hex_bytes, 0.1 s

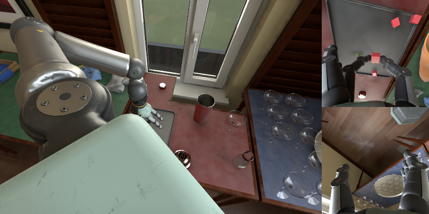R 626 398 -270, 0 100 0, -62 0 79, 126, tips 0 -75 145, 23 74 147, 0 74 147, -23 74 147. L -89 649 394, 0 100 0, -99 0 12, 16, tips 0 18 145, 23 -90 139, 0 -16 146, -23 -91 139. Base. Head 52 53. Camera 1480, 0 80 60, 100 0 0

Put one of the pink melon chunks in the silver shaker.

8008008008008008000008008008008008008008008008008008008007A771871780580483DFC580080080080082181C80080080080081C816800800800800800
